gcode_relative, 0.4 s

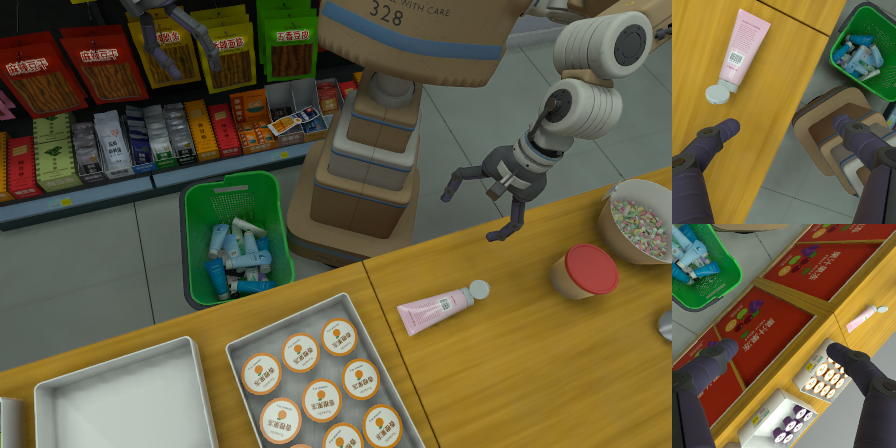R 391 -357 1056, 15 52 -84, 8 84 53, 79, tips 0 -49 146, 0 46 147. L 497 163 991, 14 -14 -98, -51 -86 5, 82, tips 0 51 146, 0 -48 147. Camera 875 -59 1542, -47 0 -88, -22 97 12

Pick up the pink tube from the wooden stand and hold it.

T1 G91 G1 X1.0 Y-2.0 Z-2.0 A16.0 B-3.0 C-4.2 S75.1
T1 M100 (thumb) 0.0 6.6 -1.3
T1 M100 (index) 0.0 2.8 0.0
T2 G91 G1 X45.0 Y43.6 Z-34.1 A-2.0 B-5.2 C-14.5 S80.4
T2 M100 (thumb) 0.0 0.2 0.0
T2 M100 (index) 0.0 -13.1 1.0
